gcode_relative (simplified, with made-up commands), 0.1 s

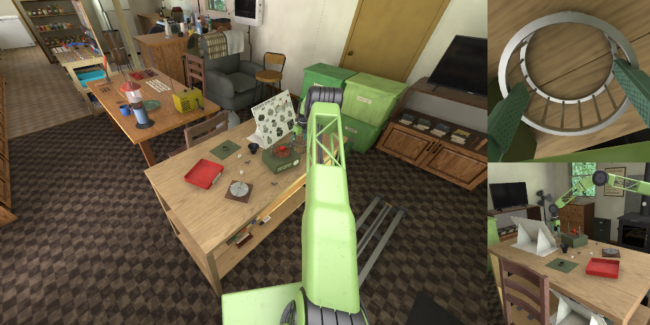R 1064 -348 59, 0 0 -100, 34 -94 0, 98. Base. Head -8 43. Camera 22 183 892, 72 -10 -68, -14 -99 0

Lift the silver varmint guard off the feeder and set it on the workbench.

G91 G1 X0.1 Y0.3 Z-0.6 A0.0 B0.0 C0.0 S88.2
